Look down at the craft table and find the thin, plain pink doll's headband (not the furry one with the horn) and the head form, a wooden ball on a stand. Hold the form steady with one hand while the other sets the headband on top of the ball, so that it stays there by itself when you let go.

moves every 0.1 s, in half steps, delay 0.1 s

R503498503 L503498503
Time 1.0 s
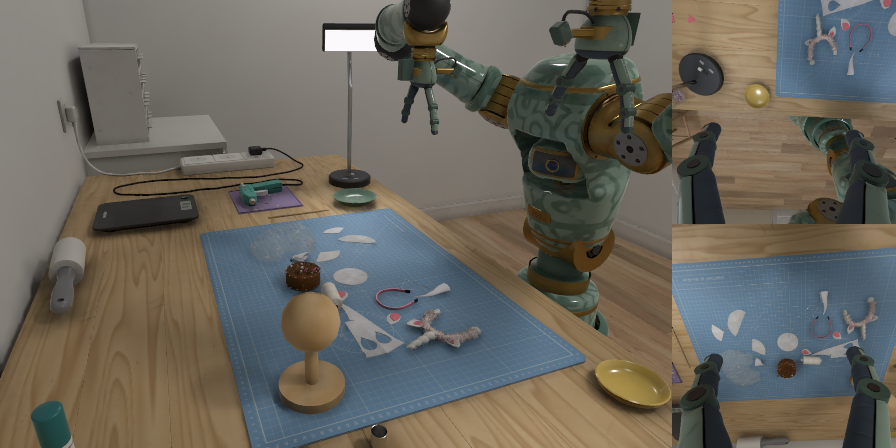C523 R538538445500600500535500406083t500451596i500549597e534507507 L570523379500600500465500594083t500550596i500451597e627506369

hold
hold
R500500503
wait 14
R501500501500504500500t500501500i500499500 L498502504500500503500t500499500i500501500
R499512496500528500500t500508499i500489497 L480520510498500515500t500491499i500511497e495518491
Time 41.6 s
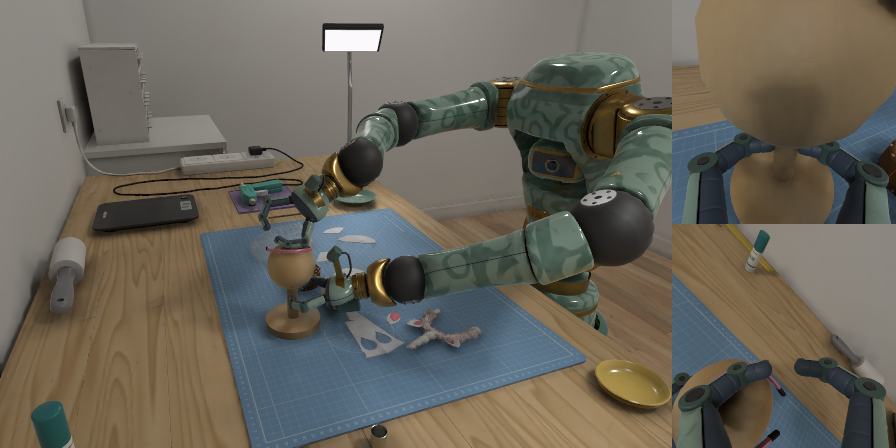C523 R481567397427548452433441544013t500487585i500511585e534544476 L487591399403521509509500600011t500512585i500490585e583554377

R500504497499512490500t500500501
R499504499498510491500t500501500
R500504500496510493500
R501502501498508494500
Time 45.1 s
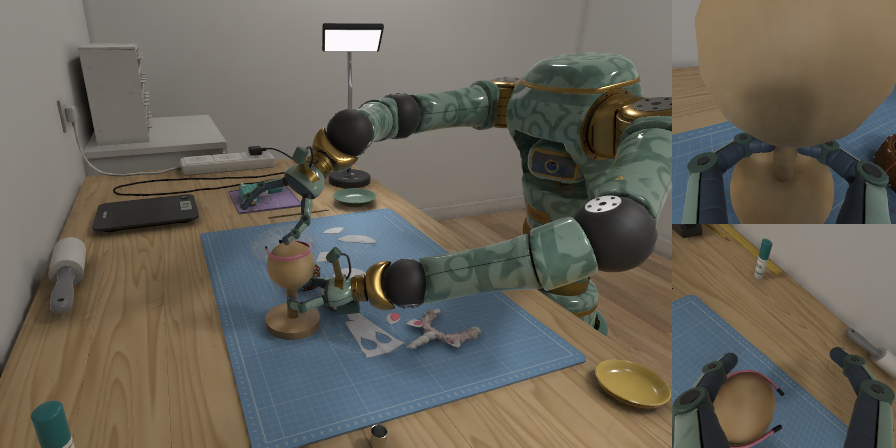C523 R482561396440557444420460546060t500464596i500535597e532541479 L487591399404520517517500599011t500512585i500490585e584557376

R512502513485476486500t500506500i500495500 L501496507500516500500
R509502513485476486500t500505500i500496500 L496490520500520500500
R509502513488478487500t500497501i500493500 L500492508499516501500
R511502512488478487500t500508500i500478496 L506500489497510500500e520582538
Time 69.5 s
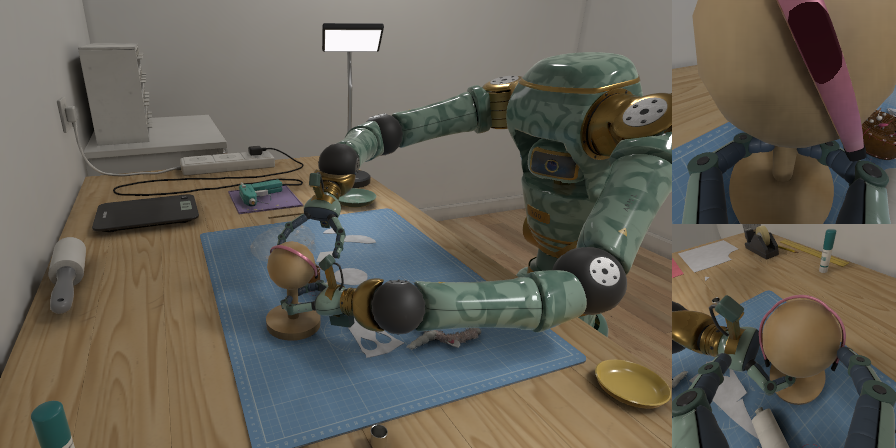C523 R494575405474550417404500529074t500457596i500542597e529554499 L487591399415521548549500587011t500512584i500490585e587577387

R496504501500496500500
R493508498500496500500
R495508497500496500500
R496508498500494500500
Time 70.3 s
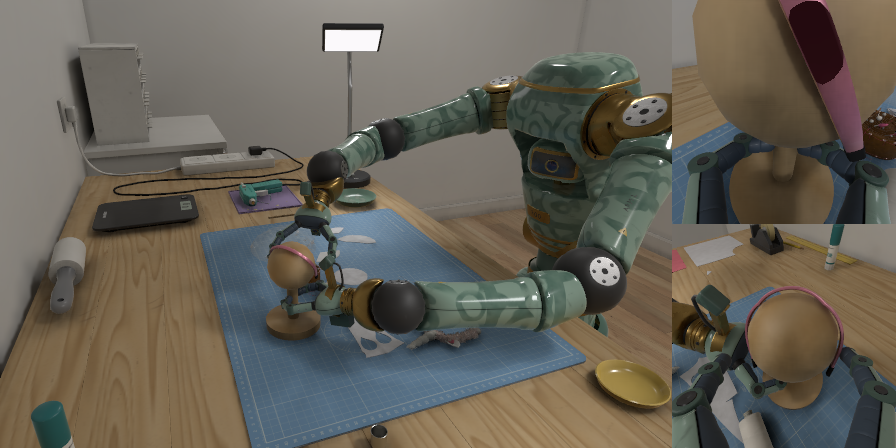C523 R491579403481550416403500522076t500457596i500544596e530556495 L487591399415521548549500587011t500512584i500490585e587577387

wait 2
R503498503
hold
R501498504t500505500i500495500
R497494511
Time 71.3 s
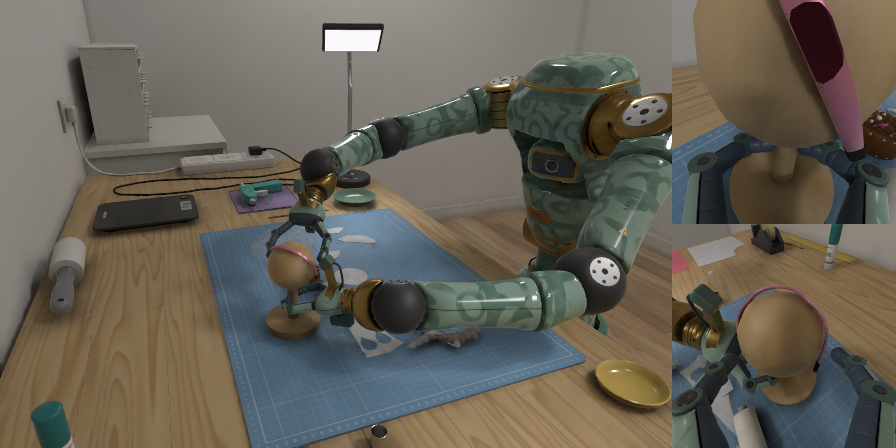C523 R489577407481551416403505524063t500463596i500536597e529554500 L487591399415521548549500587011t500512584i500490585e587577387

R502488509500520473500t500502500
R501492501499522472500t500502501i500494501
R500494500497522470500t500511500i500481498
R501494499497522470500t500503500i500493500
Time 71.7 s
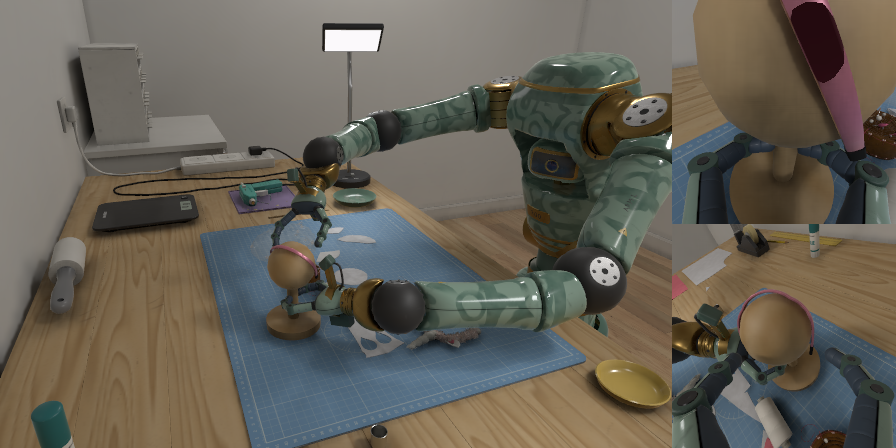C523 R490575409479554418411524539055t500465597i500531597e528552500 L487591399415521548549500587011t500512585i500490585e587577387

R501494499499522472500t500498500i500506500
R500494497497522473500t500495500
R500494497499522472500
R499494496499522472500
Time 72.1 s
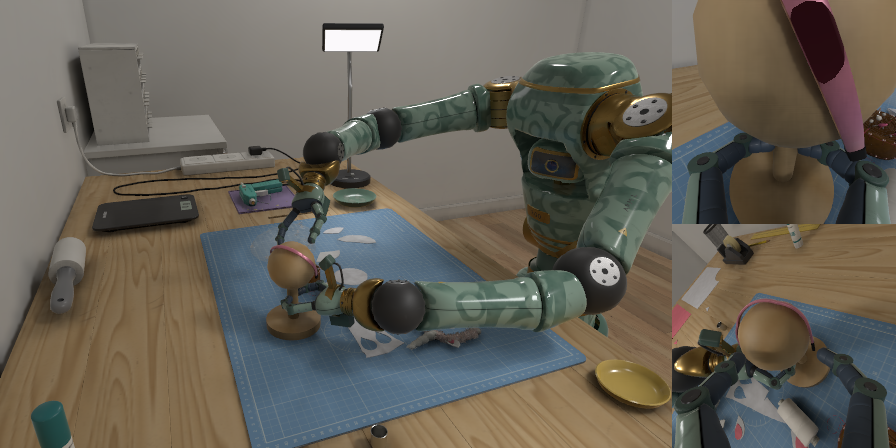C523 R489574408478557421426543552054t500466597i500532597e528550498 L487591399415521548549500587011t500512585i500490585e587577387

R500496494499522472500
R500496494499522472500
R498496494497522473500e503490479
R499498493497522473500
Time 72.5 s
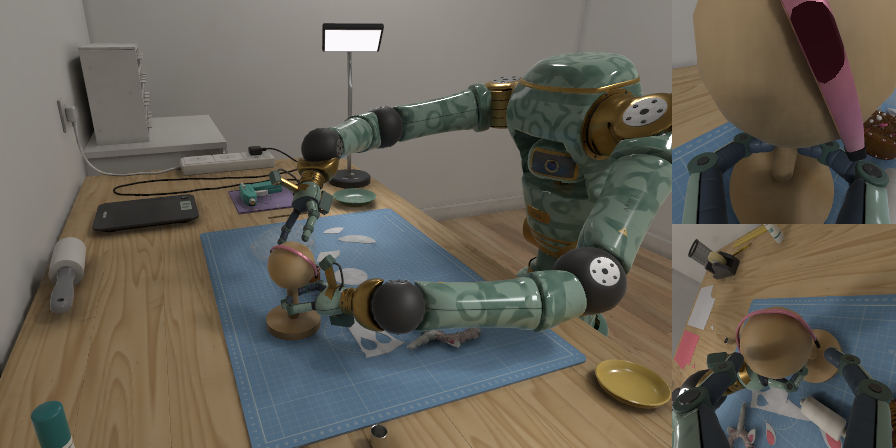C523 R488573407478562424447558562057t500466597i500533597e528548495 L487591399415521548549500587011t500512585i500490585e587577387

R500498492497522470500
R499500490497520470500
R498500491499518474500
R500498494499512484500
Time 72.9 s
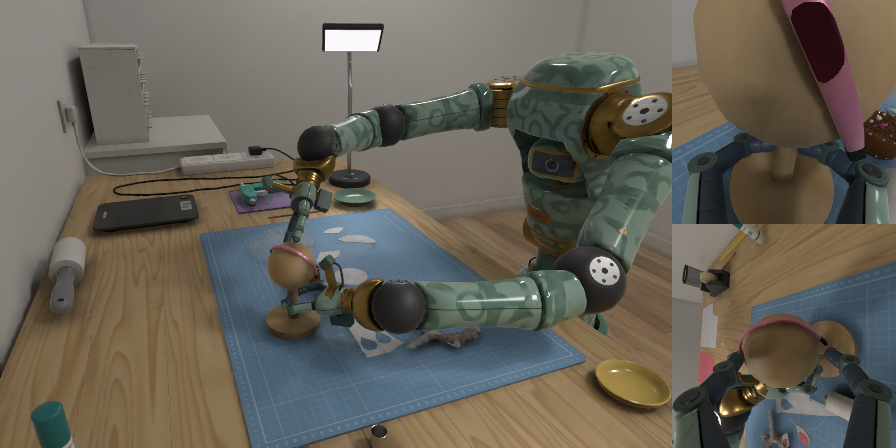C523 R487574404480565427472568568057t500466597i500534597e529547490 L487591399415521548549500587011t500512585i500490585e587577387

hold
hold
Lt500486492i500521476
R503502497502498506500
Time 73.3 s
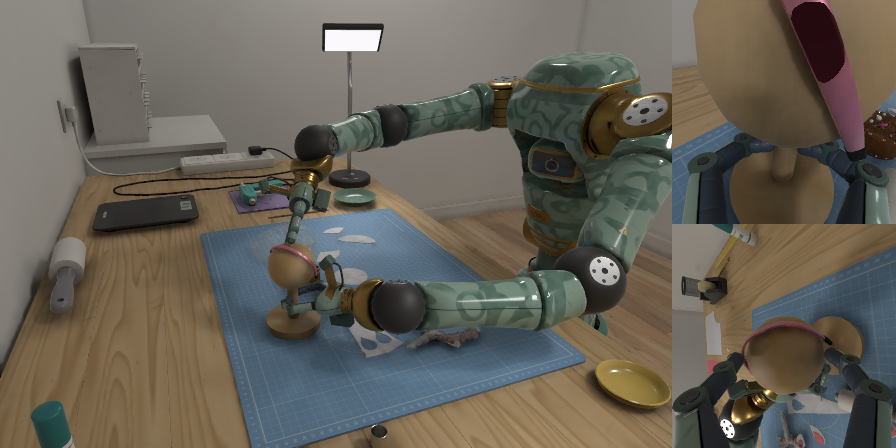C523 R487574404480566427477569569057t500466597i500534597e530547489 L487591399415521548549500587011t500512585i500490585e587577387

R503504495504494507500
R502504496494494508500
R500504503483494507500
R500504506477496507500
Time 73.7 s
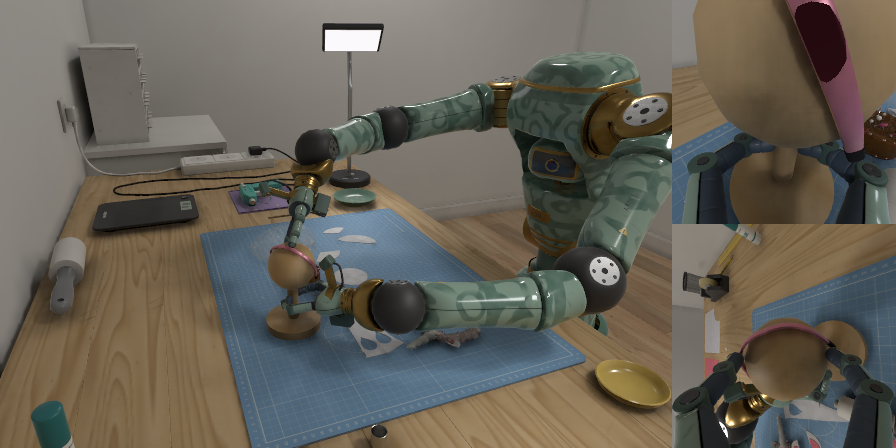C523 R487575403480561424470571564058t500466597i500534597e530549489 L487591399415521548549500587011t500512585i500490585e587577387

R501504504477496507500
R501504504477494507500
R501502501478494506500
R501500501487498503500
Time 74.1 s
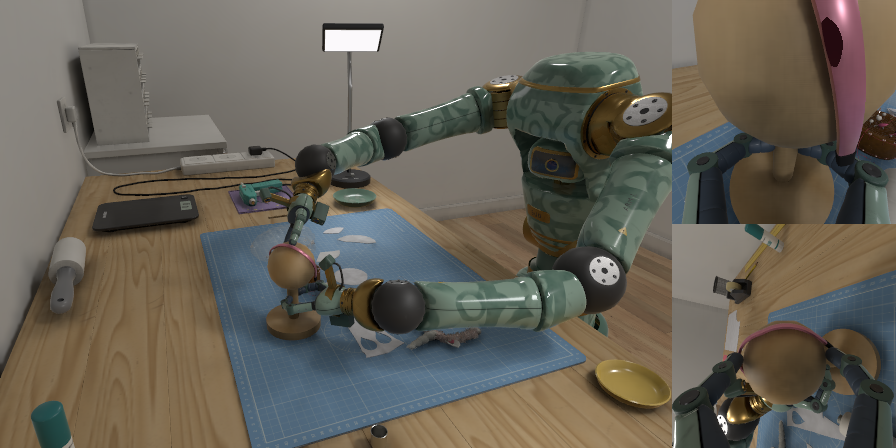C523 R487575403480546414465579550058t500466597i500535597e530556493 L487591399415521548549500587011t500512585i500490585e587577387

Ri500499500
hold
hold
R504500502488496505500i500498500
R503502500478494509500
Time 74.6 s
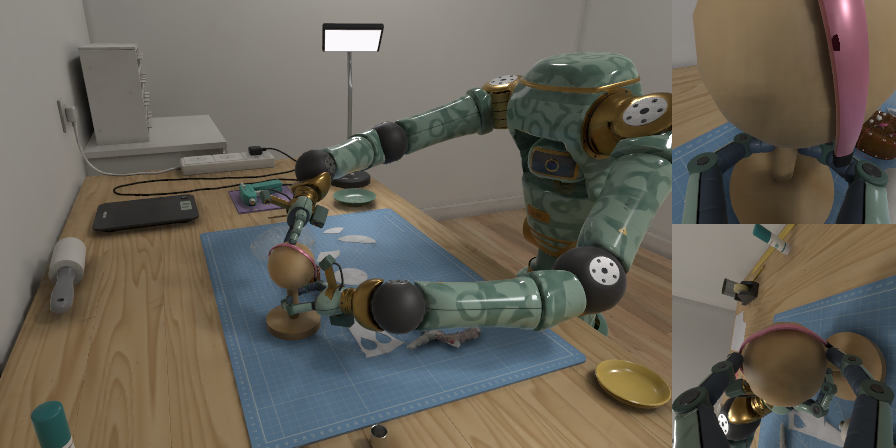C523 R487575403480544412464580548058t500466597i500535597e531558493 L487591399415521548549500587011t500512585i500490585e587577387

R501502501473494508500
R500502503470494505500
R500504503471496504500
R501504501473496503500
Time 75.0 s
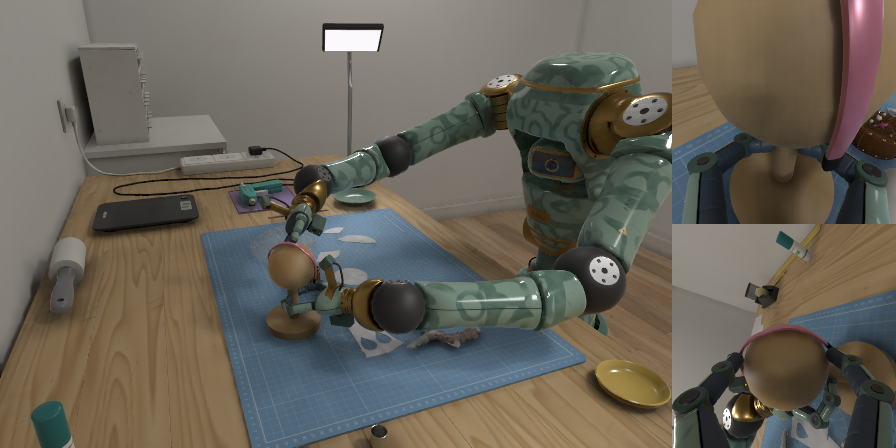C523 R486576403482523404458586529058t500466597i500534597e535567492 L487591399415521548549500587011t500512585i500490585e587577387

R503500500483498502500i500498500
R504498502
hold
hold
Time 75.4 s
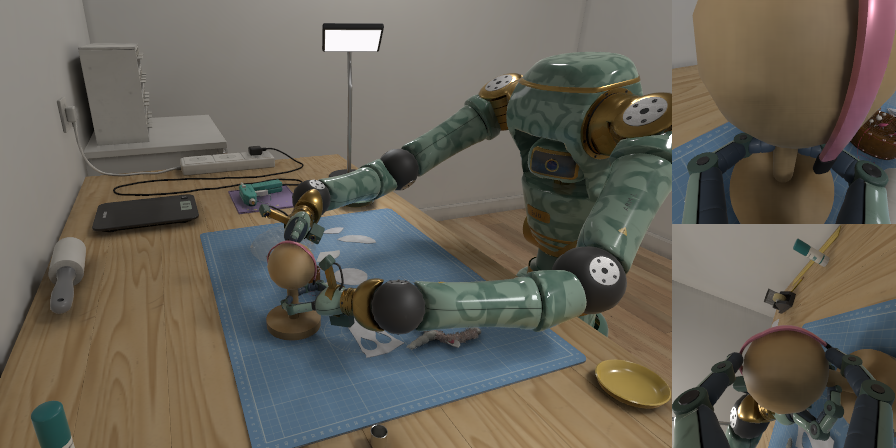C523 R486577403483514402457588520057t500465597i500534596e537570491 L487591399415521548549500587011t500512585i500490585e587577387

hold
hold
hold
R504496502
Ri500498501
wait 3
R505496506t500494500i500505501
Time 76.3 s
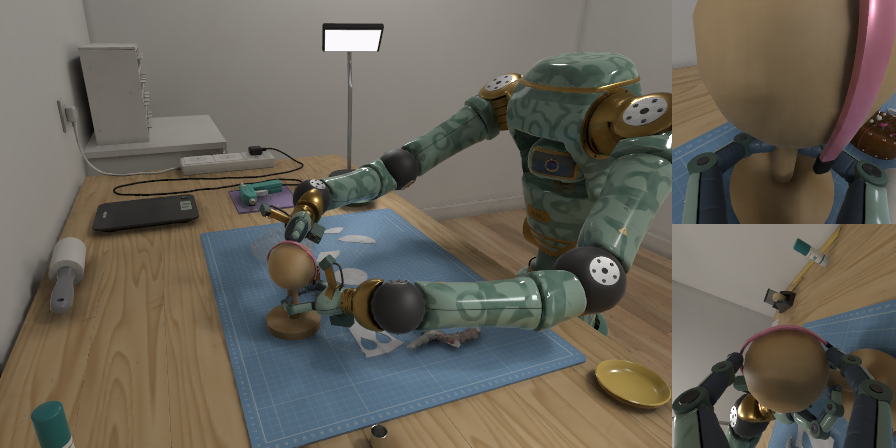C523 R486577403483514402457588520058t500466597i500534597e537570491 L487591399415521548549500587011t500512585i500490585e587577387

R505496512i500506500
R506494522i500505500
R507490534
R510480550e490500557
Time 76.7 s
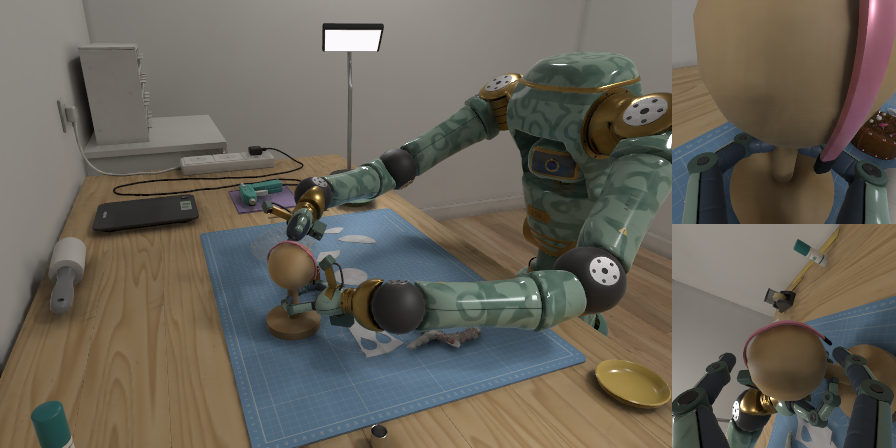C523 R487576407483514402457588520069t500460597i500540597e536571497 L487591399415521548549500587011t500512585i500490585e587577387

R513472563e489496574
R514462570e493490576
R515460565i500500499e496486568
R510474539e498490537
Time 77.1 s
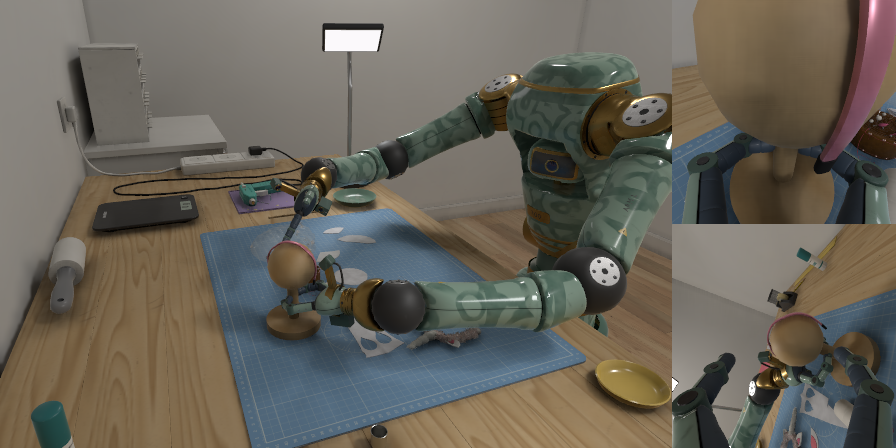C523 R489568421483514402457588520070t500460597i500540597e534569513 L487591399415521548549500587011t500512585i500490585e587577387

Re500498508
hold
R501498501
hold
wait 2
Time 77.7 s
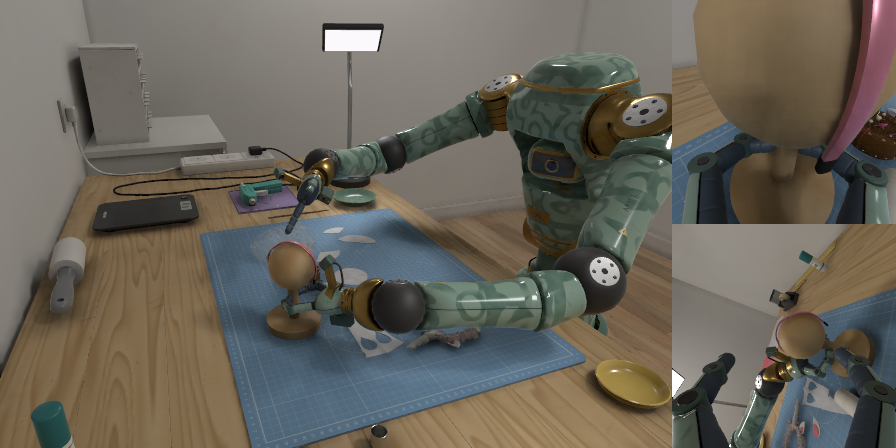C523 R490568422483514402457588520070t500460597i500540596e534569515 L487591399415521548549500587011t500512585i500491585e587577387

R500498500
hold
hold
hold
R504492502499500501500e505504490 L500490503i500521478
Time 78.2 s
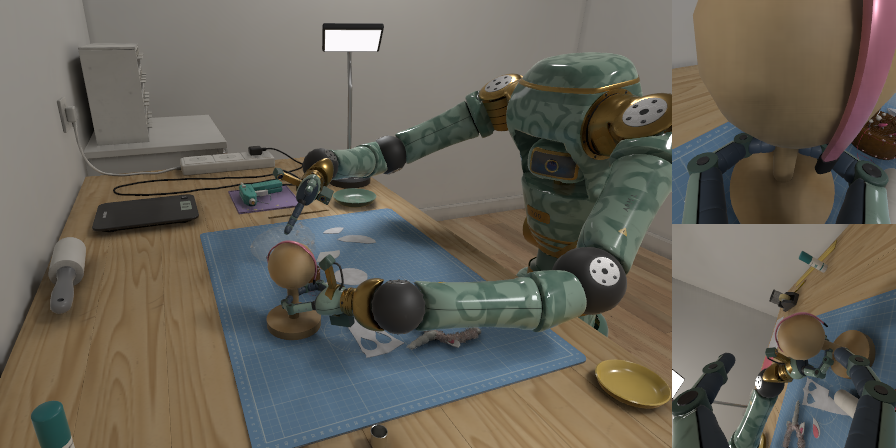C523 R489568422483514402457588520070t500460597i500540596e534569515 L487591399415521548549500587011t500512585i500491585e587577387

R504478502e512504484 L500476503e494482511
R504462502e518496476 L501456501e494468514
R504452502e520486471 L503448503e494458514
R503452500e520480469 L503448503499500501500e494454514
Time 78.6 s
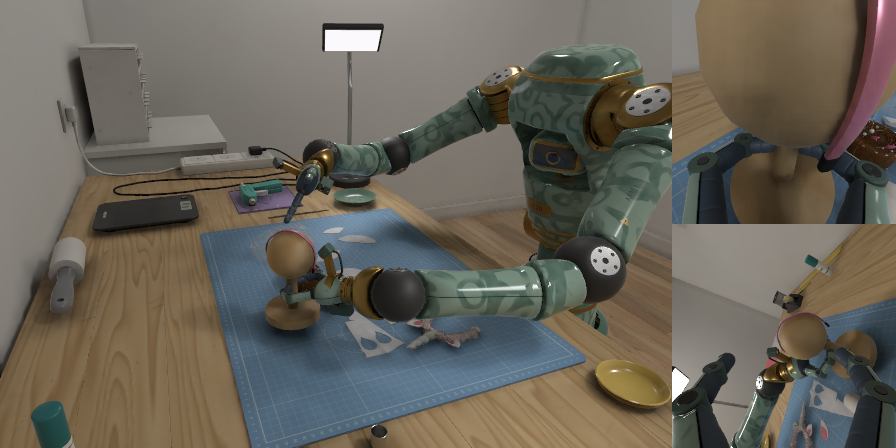C523 R489560422483513402456588519070t500460597i500540596e538568511 L487584399415521548549500587011t500512585i500491585e587571388

R501462501e520480469 L501458501e492456515
R501478501e520490469 L503474500e491468516
Re514502474 L503490503
L501498501
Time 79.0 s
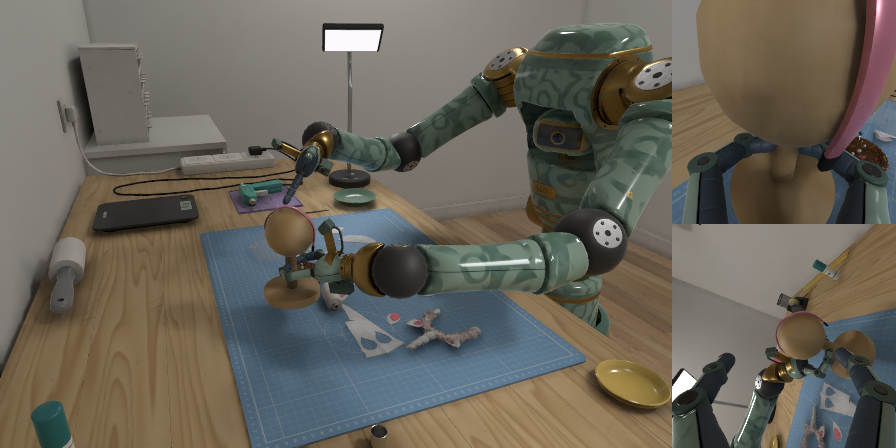C523 R489555422483513402456588519070t500460597i500540596e542566506 L487579399415521548549501587011t500512585i500491585e586565391

hold
hold
hold
L506498495500494500500
L509500484500488500500
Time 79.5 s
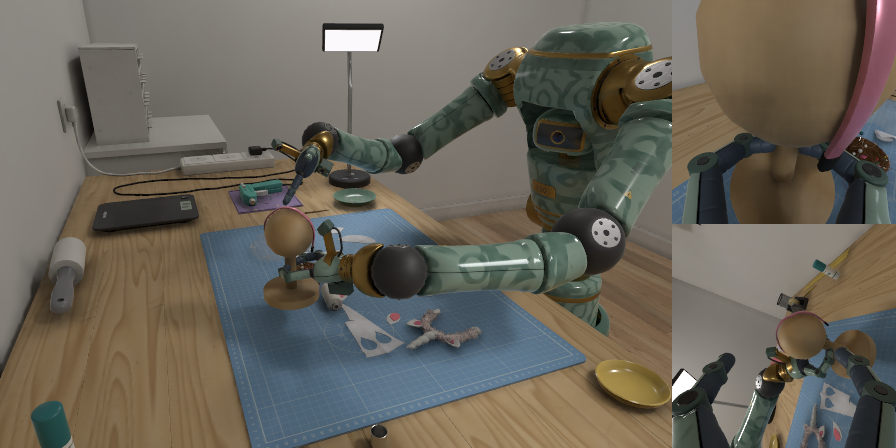C523 R489555422483513402456588519070t500460597i500540596e542566506 L487579399415521548549500587011t500512585i500491585e586565390

L511500474500482500500
L513502470500476500500
L515506463500472500500
L515506457500470500500
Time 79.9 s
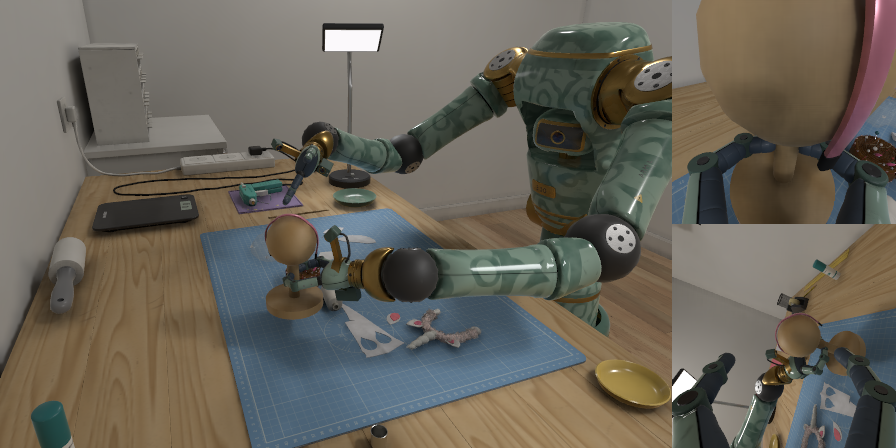C523 R489555422483513402456588519070t500460597i500540596e542566506 L489580393408521534535500594011t500512585i500491585e592567387

L515508454500466500500
L516510451500464500500
L515506457500468500500t500485490i500521479e513496488
L512504465501474501500e510526518
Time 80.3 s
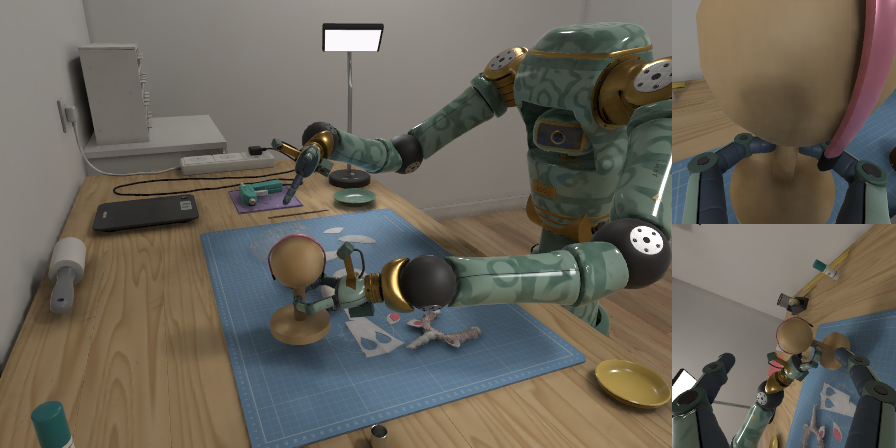C523 R489555422483513402456588519070t500460597i500540596e542566506 L491583381403521510510501599011t500512585i500491585e597565382

L513506467501474501500e505546539
L514510461500470500500e500546548
L515512457499468499500
L515516460499470499500
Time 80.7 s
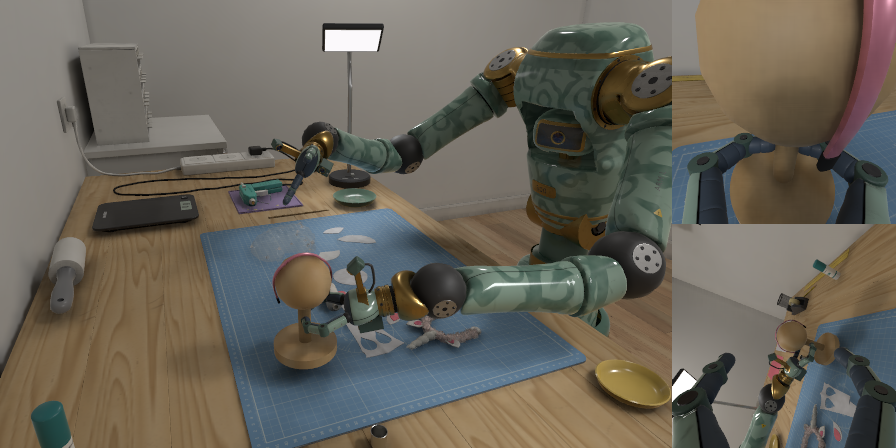C523 R489555422483513402456588519070t500460597i500540596e542566506 L494585372403520490489500599011t500512585i500491585e598575392

L512516468499476499500
L508516476500482500500
L507514483500488500500
L505512493500494500500
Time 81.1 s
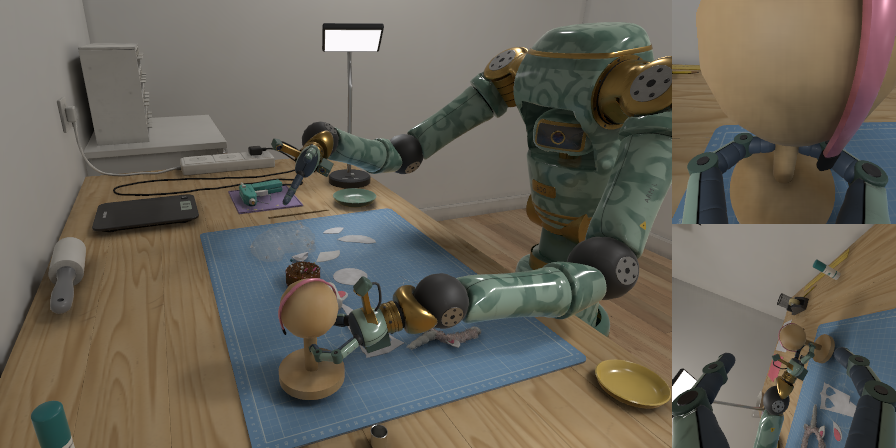C523 R489555422483513402456588519070t500460597i500540596e542566506 L496589365406521474473500596011t500512585i500491585e596578398

L503508500e491502511
L503504503e492500509
Le494498502
hold
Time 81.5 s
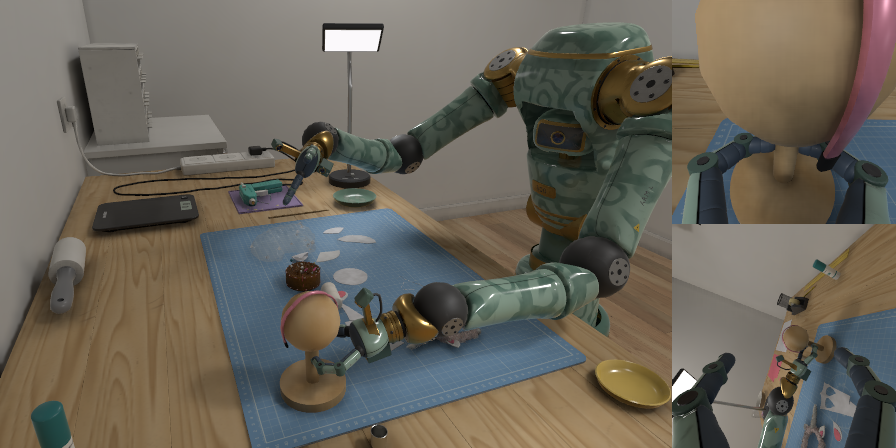C523 R489555422483513402456588519070t500460597i500540596e542566506 L496591365406521472471500596011t500512585i500491585e596579400

hold
L501498501t500487492i500519483
Lt500494497i500510494
Lt500501500i500500501
Lt500503500i500497500
Lt500505500i500495500
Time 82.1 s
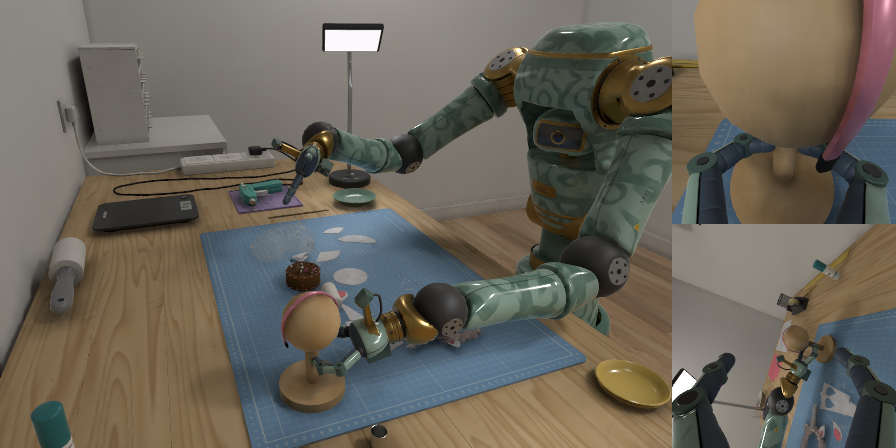C523 R489555422483513402456588519070t500460597i500540596e542566506 L496591365406521472471500596013t500513585i500490585e596579400

Lt500514499i500484499
L503498500t500514499i500483500
Lt500509499i500488500
hold
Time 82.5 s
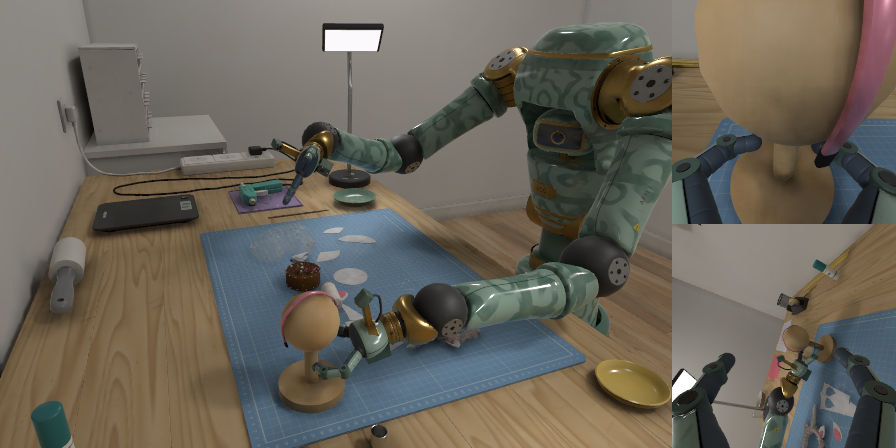C523 R489555422483513402456588519070t500460597i500540596e542566506 L496592364406521472471500596041t500527585i500476585e596579400

hold
hold
hold
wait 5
L508496506500500497500
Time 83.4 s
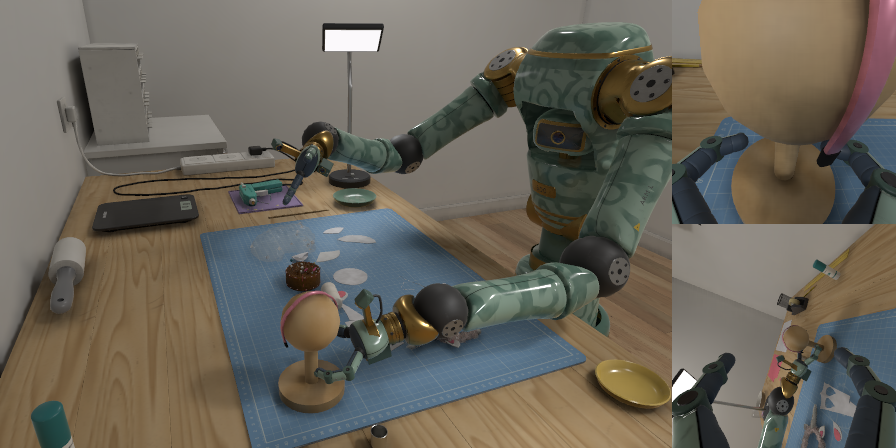C523 R489555422483513402456588519070t500460597i500540596e542566506 L496592364406521472471500596045t500528584i500473585e596579400

L518494508502500493500
L528490510505500485500
L535486512509500474500
L540484512509500468500
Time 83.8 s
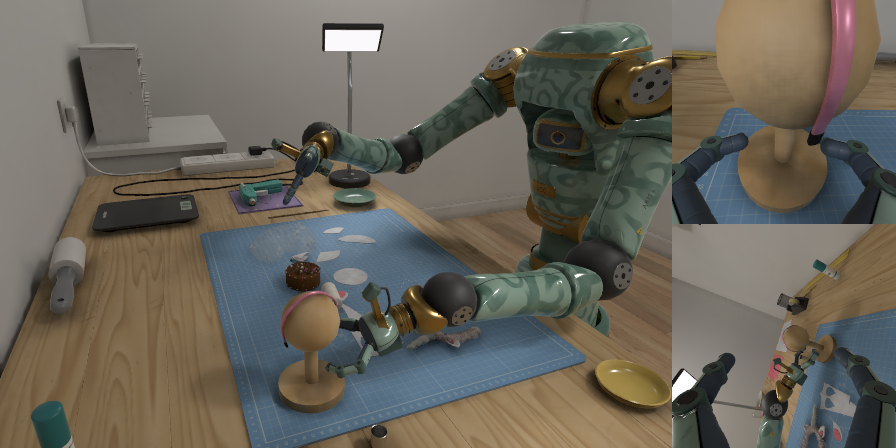C523 R489555422483513402456588519070t500460597i500540596e542566506 L501590366410533473471499596045t500528584i500473585e599582402

L545482514509500465500
L546472513511500464500
L545462514511500464500
L539448514510500467500e489476467
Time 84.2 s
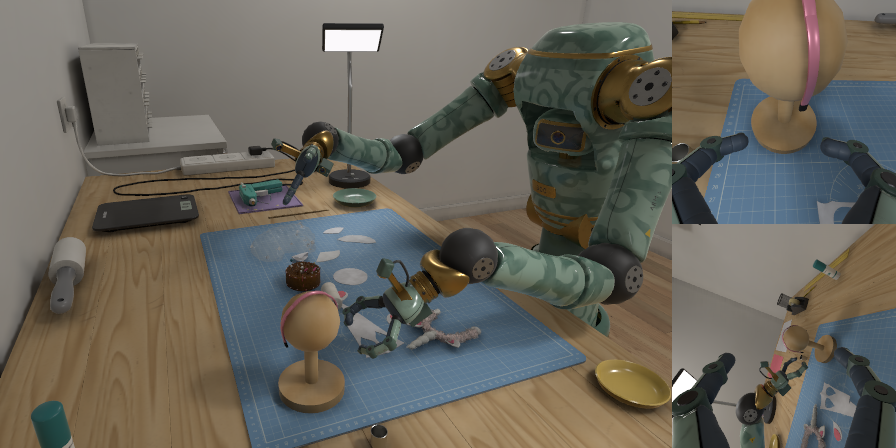C523 R489555422483513402456588519070t500460597i500540596e542566506 L511585369422558477471500596045t500528584i500473585e601581399

L533438510509500468500e486462451
L522456507507500478500e488466460
L511482503
hold
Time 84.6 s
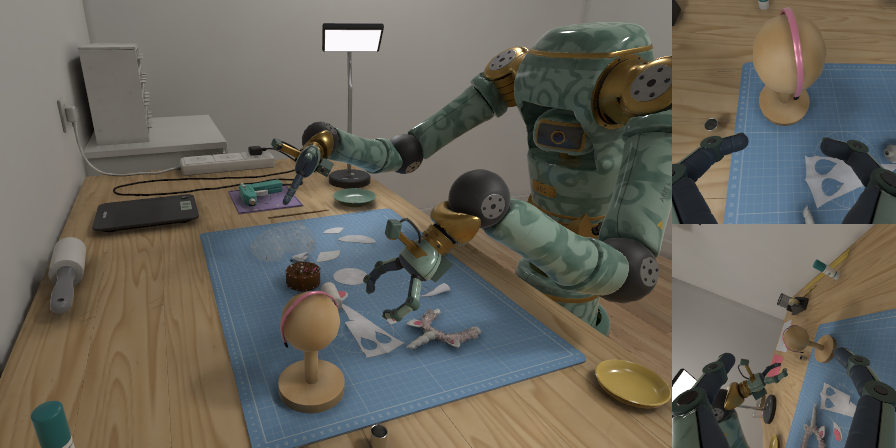C523 R489555422483513402456588519070t500460597i500540596e542566506 L516577370432571480471500596045t500528584i500473585e600576392

L501498501
hold
hold
hold
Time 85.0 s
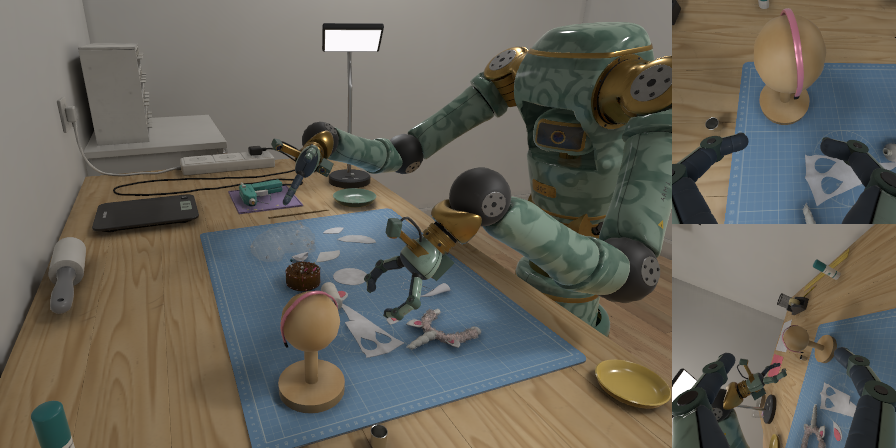C523 R489555422483513402456588519070t500460597i500540596e542566506 L516577370432571480471500596045t500528584i500473585e600576392

hold
hold
hold
hold
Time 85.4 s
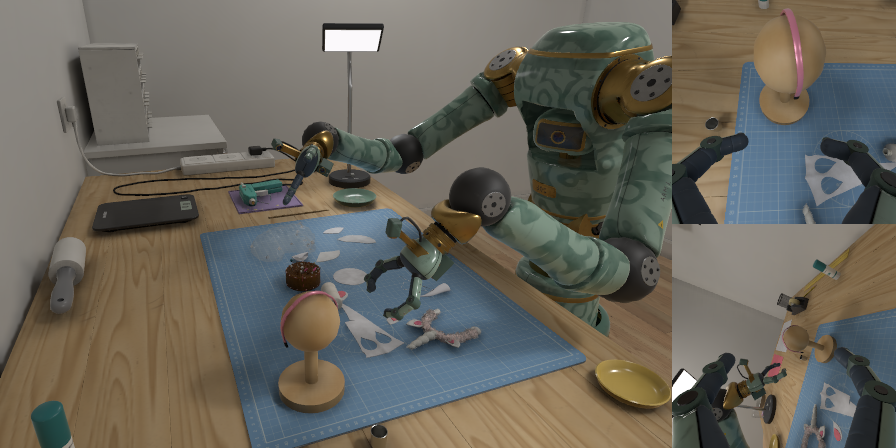C523 R489555422483513402456588519070t500460597i500540596e542566506 L516577370432571480471500596045t500528584i500473585e600576392

done
